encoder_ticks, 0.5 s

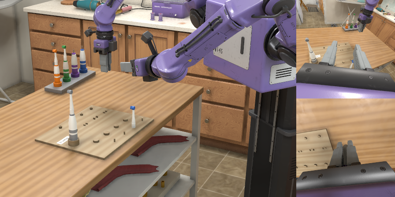R joints 158 18 -25 116 2 -43 -139, 404 -438 142, 1 1 -100, -80 -59 -1, 13. L joints 139 23 29 115 87 -45 48, 480 -37 282, 15 -96 -25, -99 -15 -1, 42. Torso joints 785. Base. Camera 1078 1251 742, -42 -83 -37, -89 45 0
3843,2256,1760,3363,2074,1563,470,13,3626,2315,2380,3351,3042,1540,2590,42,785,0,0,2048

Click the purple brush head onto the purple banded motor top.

3797,2416,1686,3086,2075,1389,386,7,3625,2314,2380,3350,3042,1540,2589,42,786,0,0,2048
